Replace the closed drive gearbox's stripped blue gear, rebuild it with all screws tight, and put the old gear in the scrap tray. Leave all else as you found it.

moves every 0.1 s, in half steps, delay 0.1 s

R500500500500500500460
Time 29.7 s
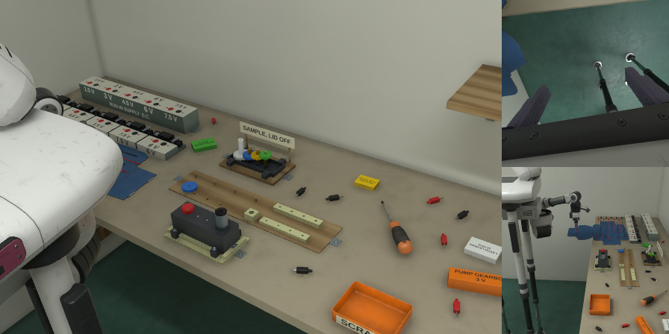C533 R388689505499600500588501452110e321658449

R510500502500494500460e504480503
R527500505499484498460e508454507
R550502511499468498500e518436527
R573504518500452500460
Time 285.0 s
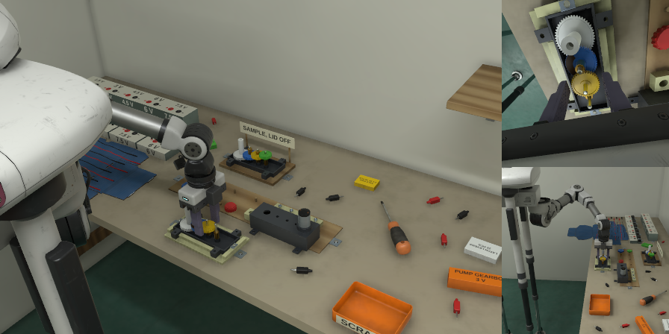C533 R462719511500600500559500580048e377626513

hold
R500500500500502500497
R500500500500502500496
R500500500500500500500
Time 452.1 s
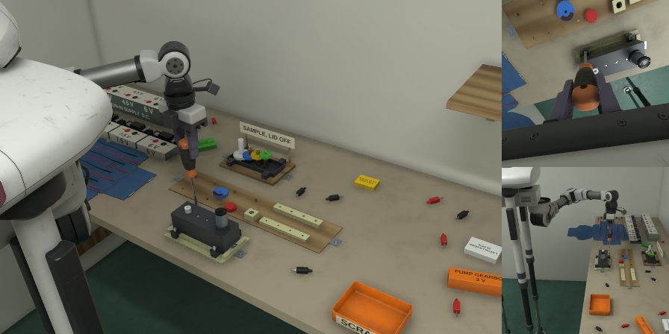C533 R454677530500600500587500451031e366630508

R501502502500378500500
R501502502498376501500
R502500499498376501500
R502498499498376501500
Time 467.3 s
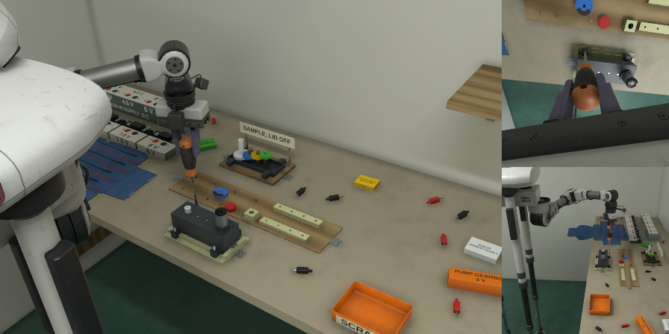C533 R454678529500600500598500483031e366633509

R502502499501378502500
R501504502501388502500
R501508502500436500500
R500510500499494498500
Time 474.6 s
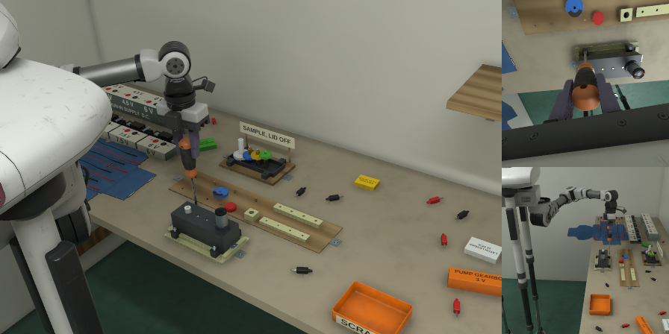C533 R454678529500600500592500461031e366630508

R502502499498378501500
R502498499500376500500e503484496
R501498502501376502500
R501500502498376501500
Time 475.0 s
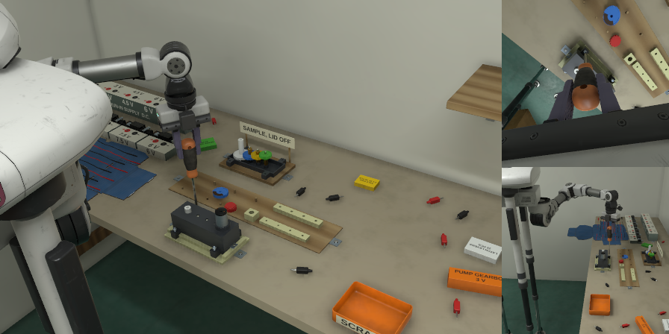C533 R454678529500600500588500548031e366624507

R501500502498376501500
R501500502500376500500
R501500502501378502500e504478494
R501498502499378503500e500510504
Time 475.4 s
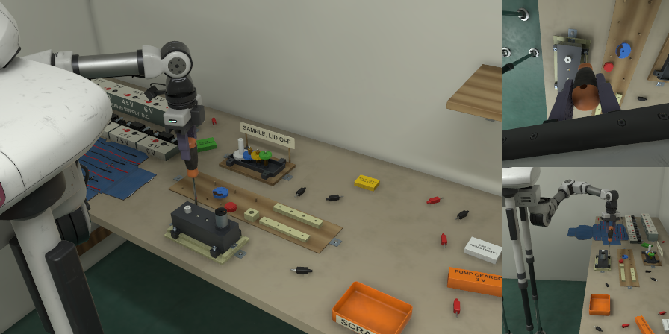C533 R454678529500600500517500599031e367617505

R499500503498376501500e502508504
R499500503500376500500e498506501
R498498501501376502500e497500499
R498500501499378503500
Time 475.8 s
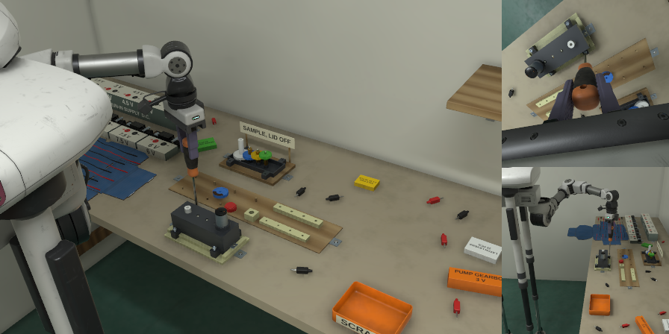C533 R454678530500600500434500575031e366618505

R498500501498378501500e500500500
R498500501501376502500e497500499
R497504499501376502500e496510502
R497504499499376503500e497500499
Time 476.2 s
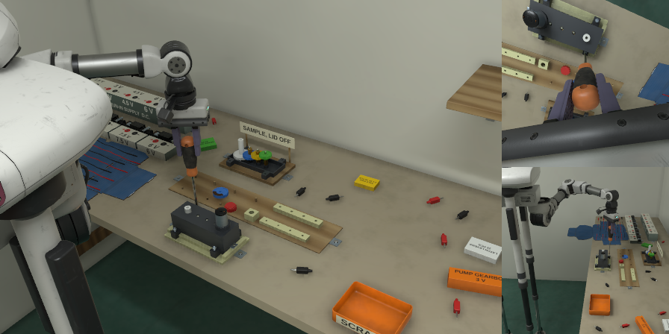C533 R454678530500600500401500484031e366618505

R499506498498386501500e502474490
R499506498500436500500
R500508500500496500500
R500510500500548500500
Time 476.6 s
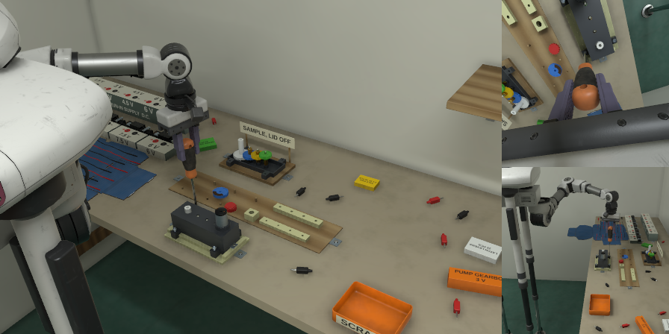C533 R453680530500600500429500430031e367614504

R503508501500584500500
R502506499500606500500
R501508502499618498500
R500508500499624498500
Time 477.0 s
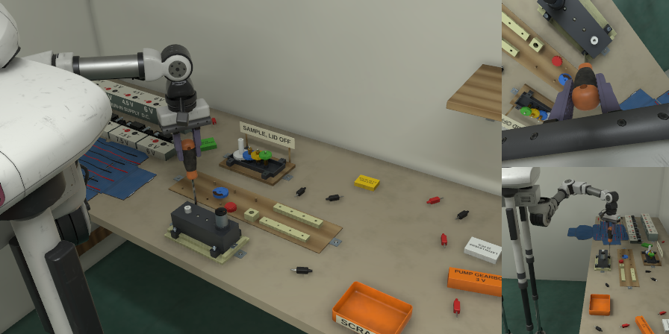C533 R454680530499600500403500474031e367619505

R500506500499626498500
R502506499499624498500
R502506499499624498500
R502506499501626497500
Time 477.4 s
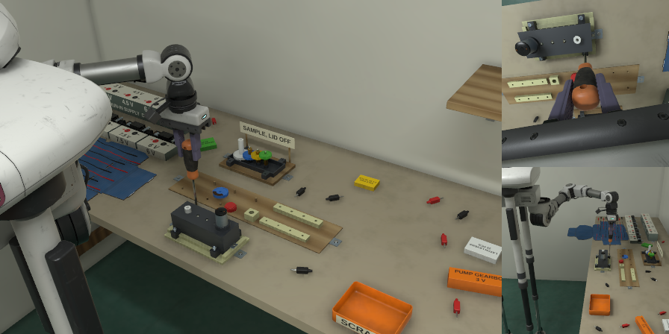C533 R454680530500600500419500559031e366626507

R501506497501626497500
R502506499502624499500
R500506500500624500500
R500506500499626498500
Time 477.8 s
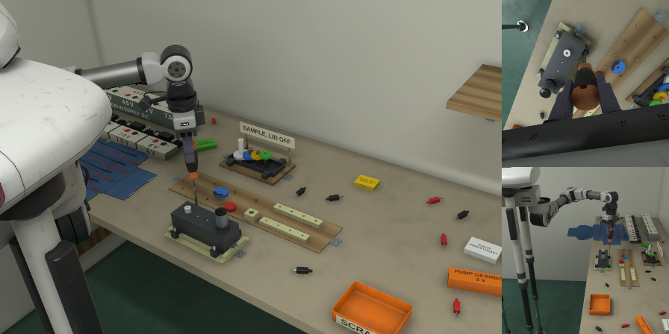C533 R454680529500600500496500600031e366632509

R499506498501626497500
R499506498501624497500
R499506498501624497500e496496497
R498506501499626498500
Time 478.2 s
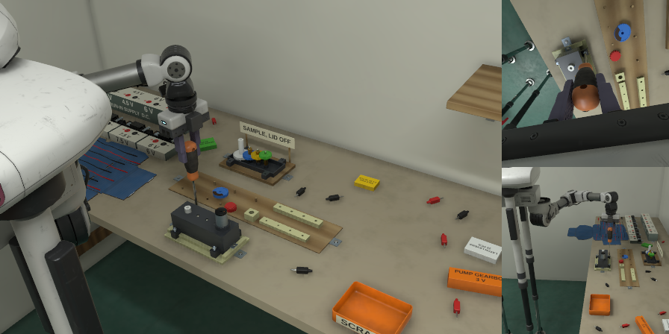C533 R454680529500600500575500566031e366637510

R498506501501626497500
R498506501502624499500e501516502
R500506500502624499500e496490497
R498506501502626499500
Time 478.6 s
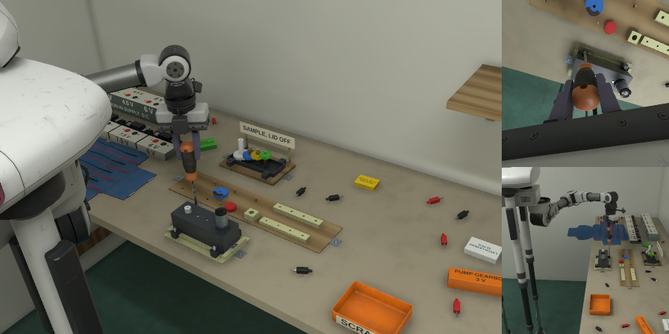C533 R454681529500600500598500482031e366637510

R498504501499618498500
R499504503500576500500
hold
R500504500500506500500
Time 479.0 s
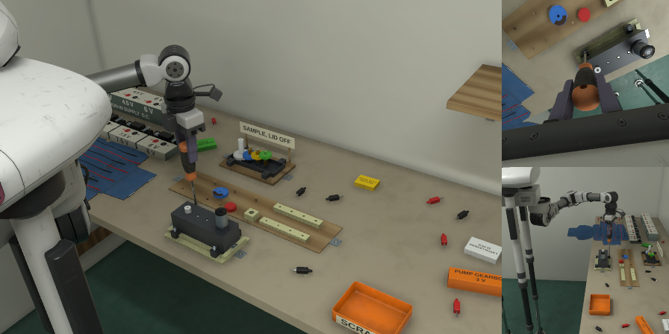C533 R454681529500600500559500419031e366638510

hold
hold
R502492499500450500500
R502482499500400500500e499464494
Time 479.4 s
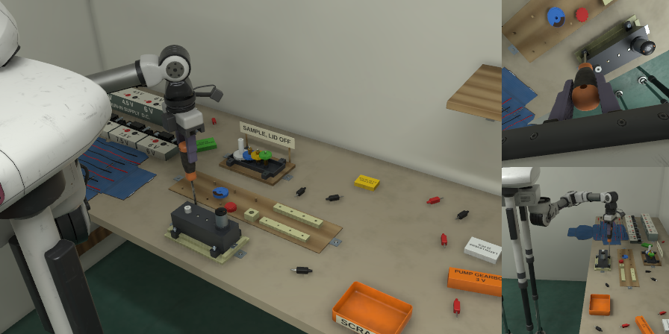C533 R454681529500600500557500418031e366638510

R502484499498378501500
R502496499498378501500
R502502499498378501500
R502500499500378500500
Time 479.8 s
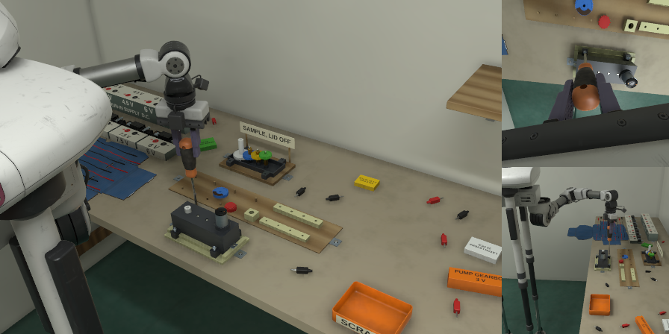C533 R454678529500600500598500483031e366631509

R500500500501376502500
R501500502499376503500
R503500501498376501500
R501500502500376500500
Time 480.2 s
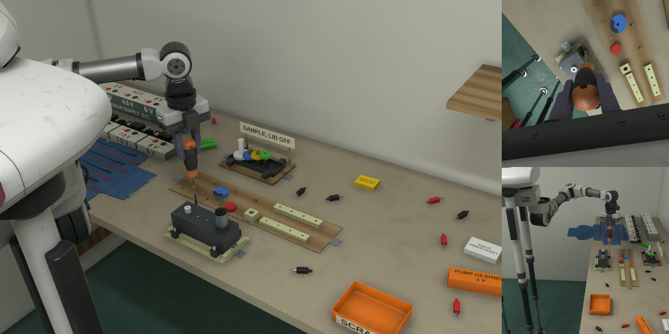C533 R454679529500600500575500566031e366624507

R501498502500378500500
R501498502498378501500e502482495
R501500502498376501500e502494499
R499500503499376503500e502496499
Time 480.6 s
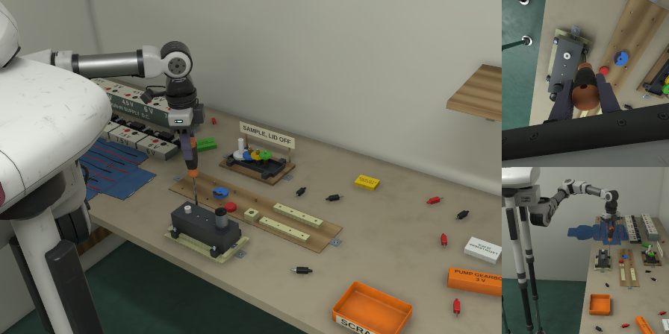C533 R454678529500600500496500600031e367618505

R499500503501376502500e500502500
R498500501501376502500e499496498
R498500501500378500500e498506501
R498498501498378501500e499498498
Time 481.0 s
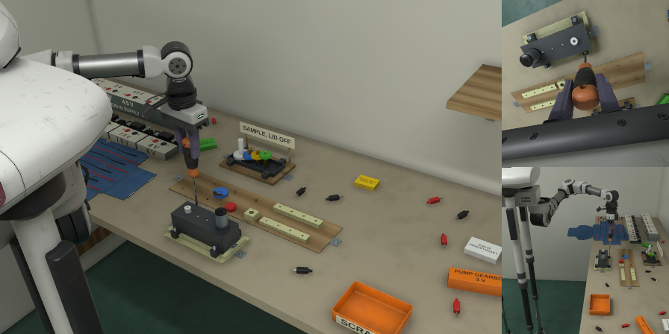C533 R454679530500600500419500558031e367617505

R497500499498376501500e498506501
R497502499499376503500e498502501
R497504499499376503500
R499504498501384502500e500502500
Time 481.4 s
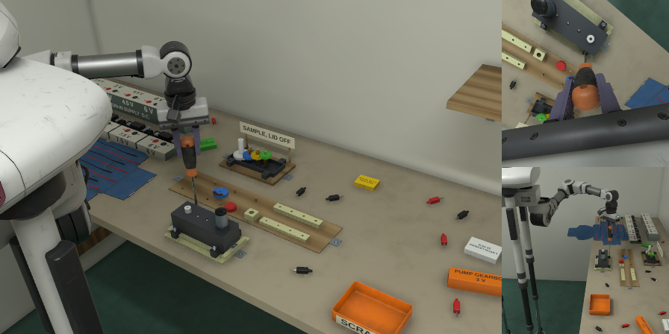C533 R454679530500600500404500473031e366618505

R497502499501426502500
R500502500
hold
R502500499500500500500
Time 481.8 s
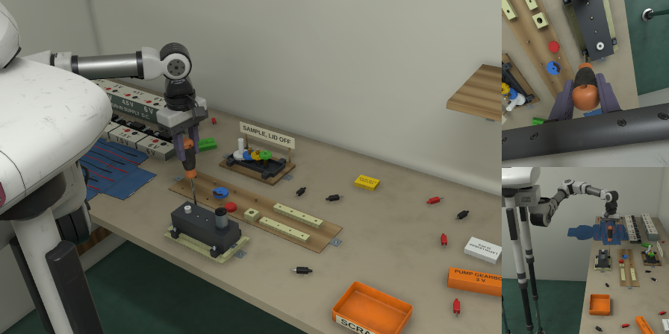C533 R453679530500600500432500427031e366618505

R500500500
hold
R500504500499510498500
R500508500499524498500
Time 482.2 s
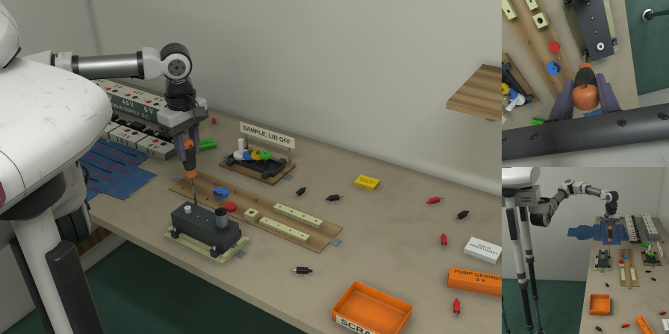C533 R454680530500600500432500427031e366618505

R500510500500554500500
R502508499500584500500
R501506502500606500500
R501506502499616498500
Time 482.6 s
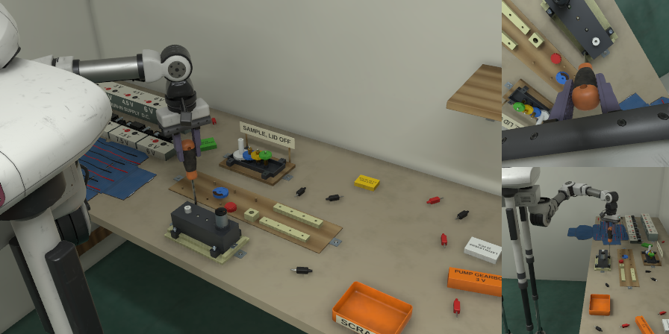C533 R454681530500600500406500465031e366622506

R501506502499622498500e499544512
R502506499501624497500
R502506499501624497500
R502506499500624500500
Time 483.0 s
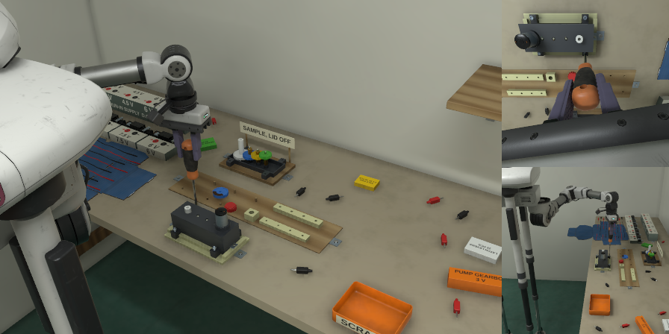C533 R454681530500600500413500550031e366629508

R502506499500624500500
R500506500499624498500
R499506498501624497500
R499506498501624497500
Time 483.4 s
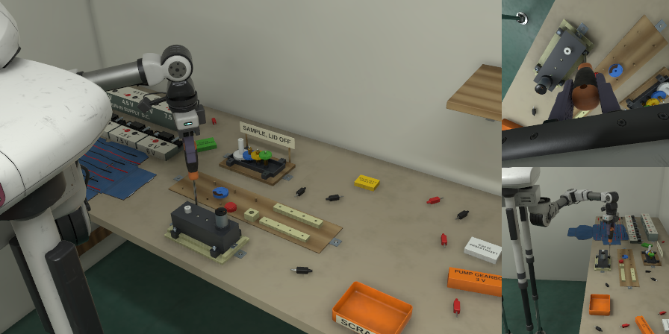C533 R454681530500600500485500599031e367634509

R499506498502624499500e500504500
R500506500500624500500e499490498
R500506500500626500500
R500500500500490500500e500502500
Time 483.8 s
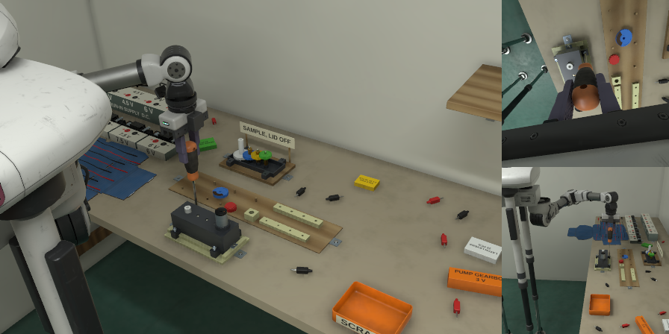C533 R454681529500600500567500574031e366635510

hold
hold
hold
hold
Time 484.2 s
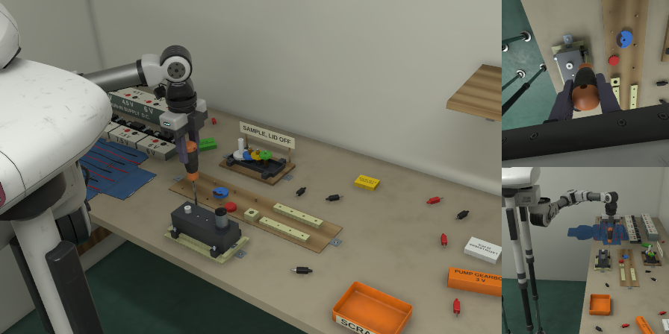C533 R454681529500600500555500583031e366636510

R501502502500520500500
R501506502500542500500
R500508500500554500500
R498508501500556500500
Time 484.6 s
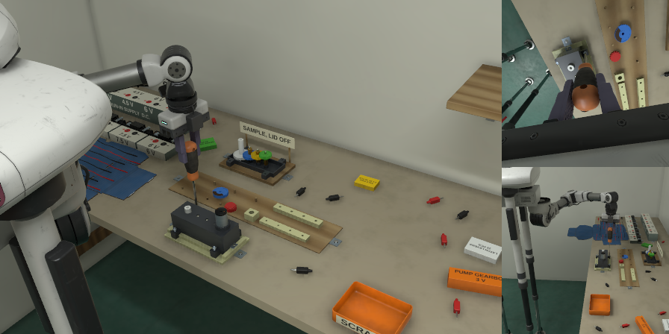C533 R454681529500600500570500572031e367636510

R498508501500558500500e497502499
R500508500500556500500e496482495
R500508500500544500500e496480495
R500508500500532500500
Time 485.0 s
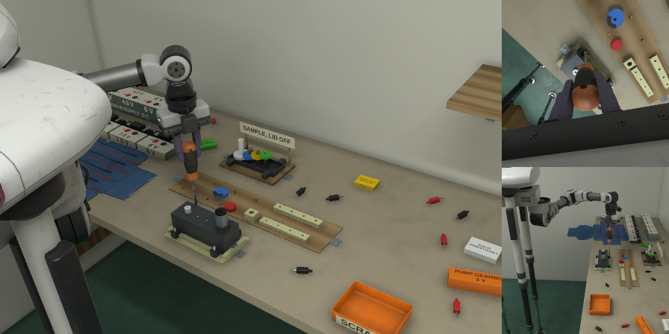C533 R454681529500600500591500542031e366636510

R500508500500526500500
R500508500500524500500
R500508500500524500500
R500508500500522500500
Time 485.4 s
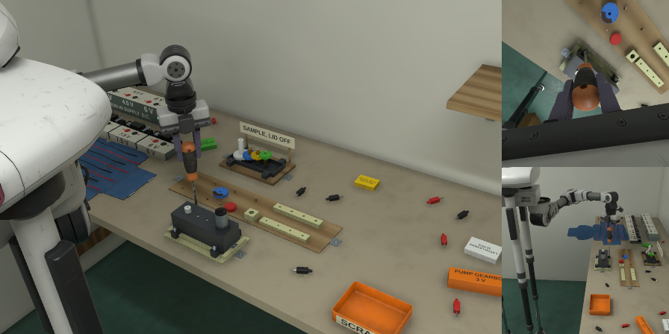C533 R454681529500600499596500528031e366635509

R500508500500516500500
hold
hold
R502508499501498502500
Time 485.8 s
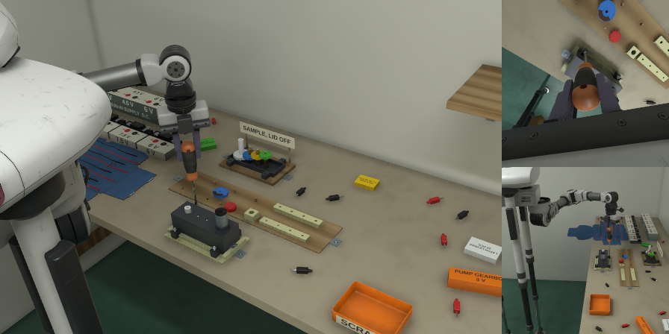C533 R454681529500600499598500522031e366635509

R502504499501490502500
R500498500500490500500
R498490501
R500484500
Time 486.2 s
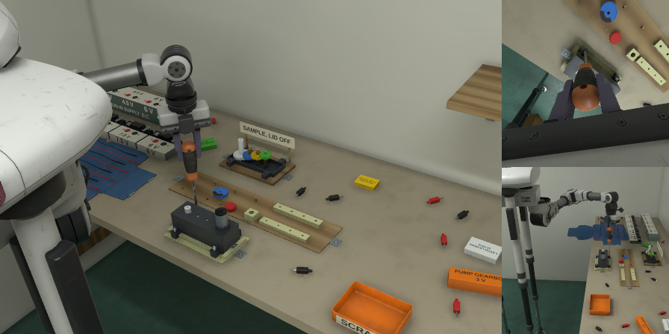C533 R454680529500600499596500527031e366635509

R500482500500498500500
R497484504501486502500
R493484508501468502500
R488486512500436500500
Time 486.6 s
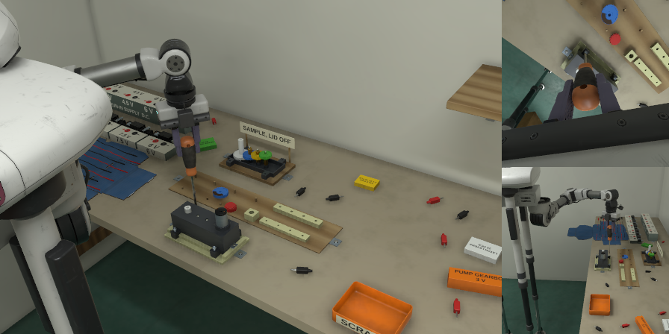C533 R454677530499600500594501533031e366633509

R483488515500408500500
R478494519500394500500
R474498519500390500500
R473500509498390501500
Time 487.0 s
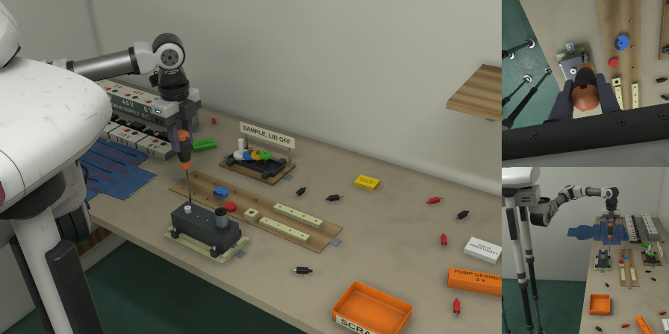C533 R449675534500600500545500589031e363626506

R472498493498390501500
R473498482501390502500
R473500476501390502500
R473500471498390501500
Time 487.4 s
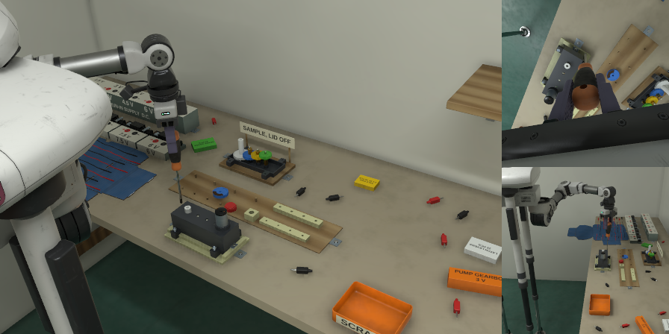C533 R444675532500600500477500597031e359621502

R473500468498390501500e470484470
R474498466498390501500e472496474
R476498465498390501500e472506478
R478498468501388502500e474502479
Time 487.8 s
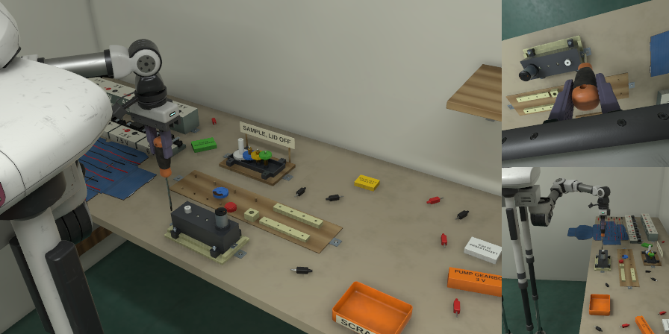C533 R438675525501600500414501551031e353617495

R483500470501388502500e481492478
R499500471498390501500e493496490
R512500474498390501500e503506505
R518500478498390501500e510502511
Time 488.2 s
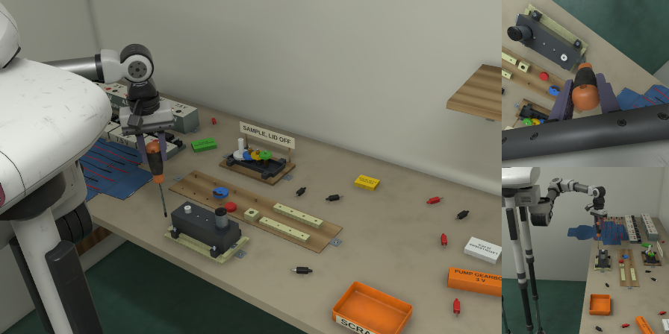C533 R437675518500600500407500464031e349617492

R518500482498390501500e512500512
R516500483498398501500e512498510
R515500486498410501500e512484503
R512500492500438500500e513478498
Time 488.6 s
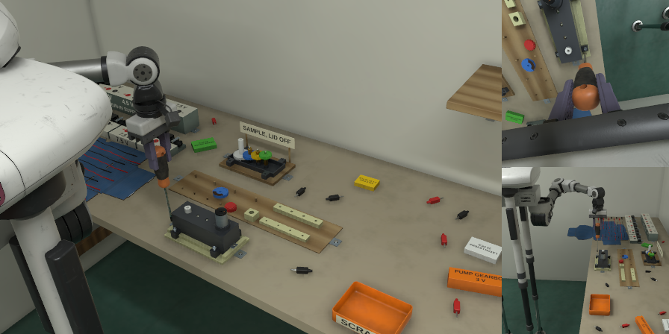C533 R441675514500600500455500411031e352616493

R505498497501464502500e505484497
R502498499500484500500
R500500500
hold
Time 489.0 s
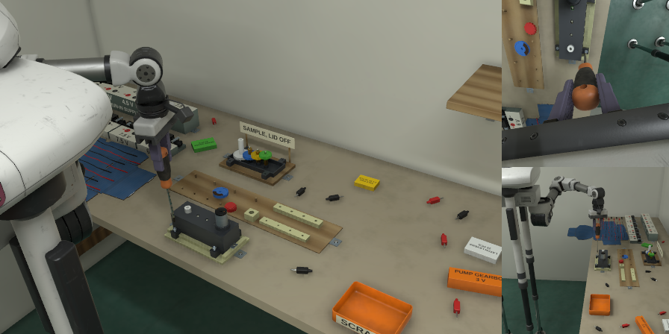C533 R441675514500600500471500404031e353614493

hold
R497508499500506500500
R495518498500510500500
R496520497500510500500
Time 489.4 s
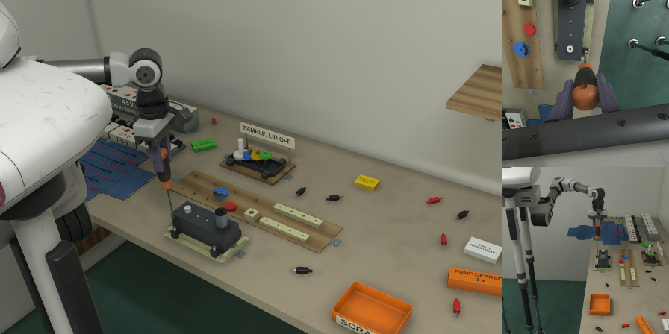C533 R441677514500600500467500405031e352615493

R499516498500508500500
R502514499
R500514500500510500500
R501510502500544500500
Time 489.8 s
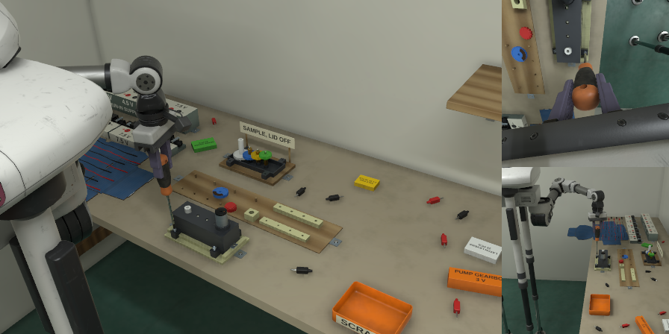C533 R441680513500600500463500407031e352616494

R499506503502580499500
R502508504502606499500
R502508504502618499500
R504508503502622499500e502550519
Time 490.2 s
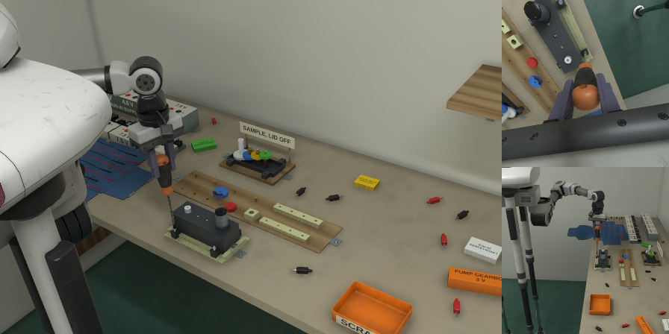C533 R441680514500600500417500444031e351622496

R503510501502624499500e502552517
R503510501502624499500
R503510501502624499500
R503510501502626499500
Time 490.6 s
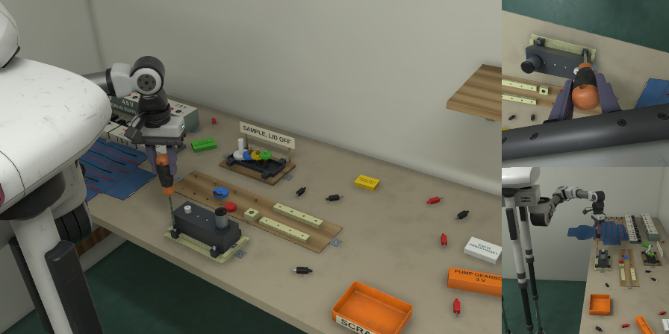C533 R442680514500600500408500539031e353633500

R503510501501626497500
R502510499501624497500e500508500
R502508499501624497500e497506499
R501508497501624497500e499502498
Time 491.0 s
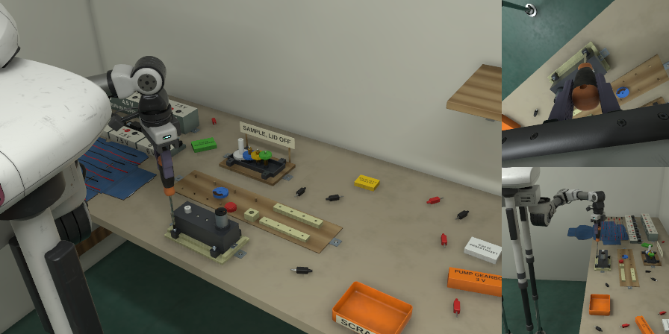C533 R442680513500600499463500593031e353636501

R501508497502626499500e499496498
R501508497501626497500e500508500
R499508498501624497500e498498496
R499508498499624498500e495504498
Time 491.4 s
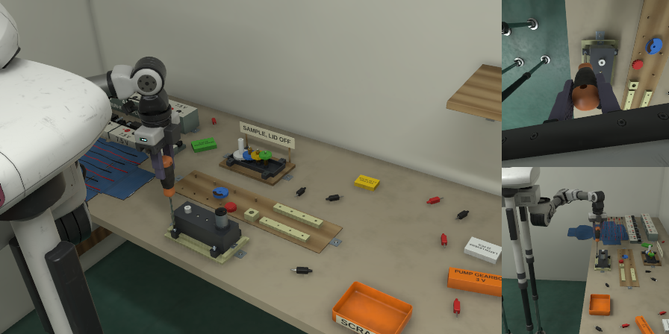C533 R442680513500600500559500581031e353635501

R498508496501624497500e500514500
R496508497502626499500e496504497
R497508499499624498500e496504497
R496508502500624500500e496502497
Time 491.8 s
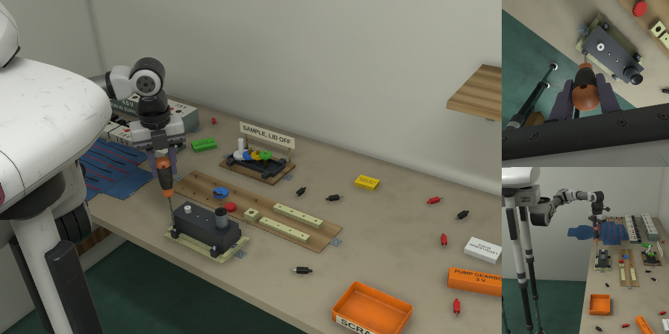C533 R442680512500600500599500515031e353636500

R498508501500624500500e496498497
R496508502500624500500e497508499
R496506502500608500500e499520503
R498494501500526500500
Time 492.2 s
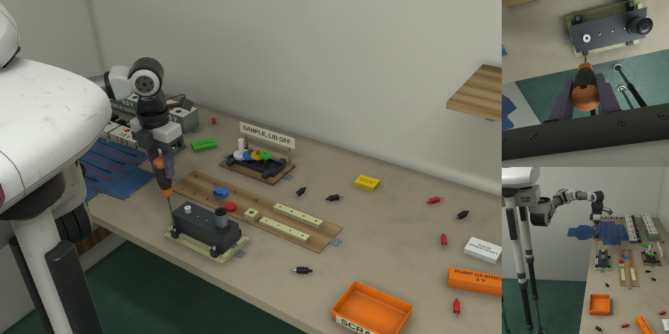C533 R441680512500600500575500433031e352636500

R502482499499436503500
R502484499499388503500
R504496498500378500500
R502504499500378500500
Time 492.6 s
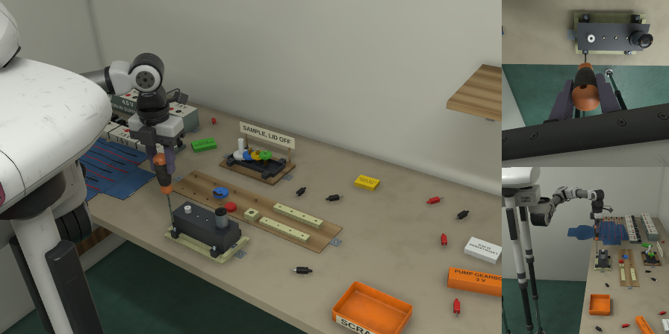C533 R441678512499600500596501472031e352632499

R504504498498378501500
R503502501498376501500e500470491
R504504503500386500500
R501508502500436500500
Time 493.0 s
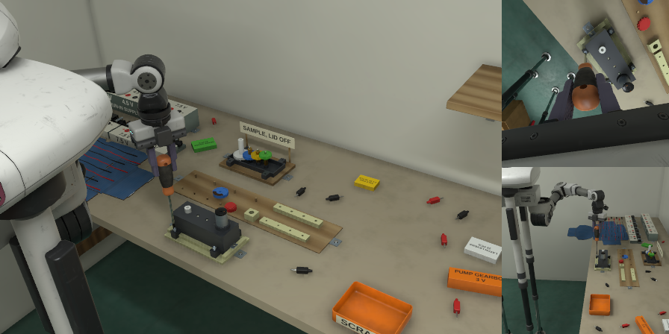C533 R442679512500600499582501557031e352624497

R500510500500496500500
R499510498499548498500
R499508498499582498500e495520504
R497508499499606498500e495524504
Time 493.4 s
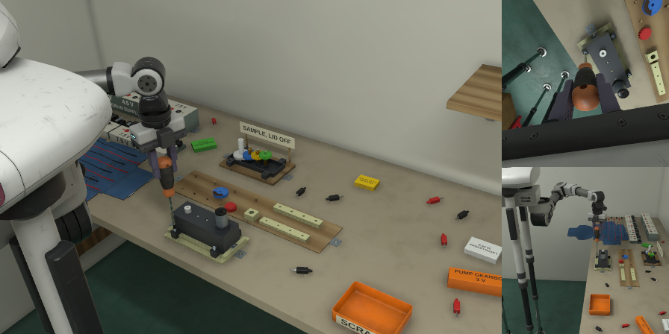C533 R442680512500600500585500553031e352624497

R497508499500620500500
R497508499500624500500
R496508500500626500500
R496506502499626498500
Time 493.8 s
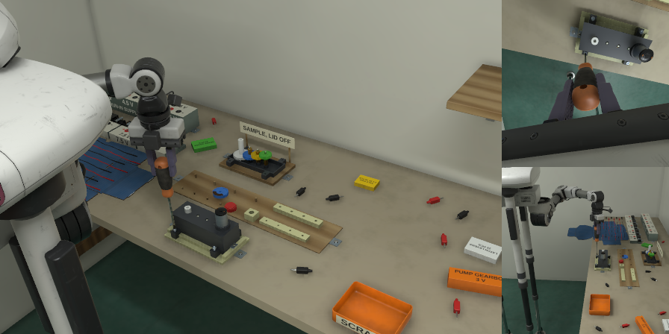C533 R441680512500600500592500461031e352632499

R496506502500616500500
R498506501500574500500
R498506501500530500500
hold
